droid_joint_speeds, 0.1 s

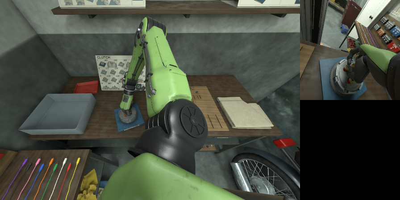R joints -62 123 98 38 41, 354 -341 97, -1 1 -100, -3 100 1, 0, tips 12 36 107, 25 53 109, 7 44 70, -10 41 62. Torso joints 795. Base. Head -66 52. Camera 80 -69 693, 25 -56 -79, -91 -41 0

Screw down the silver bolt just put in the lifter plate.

[0.00, 0.00, 0.00, 0.00, 0.00, 1.00, 0.009, 0.001, -0.005, -0.012, 0.005, 0.003, 0.000, 0.000, 0.000, 0.000, 0.000, 0.000, 0.000, 0.000, 0.000, 0.00, 0.00, 0.00]
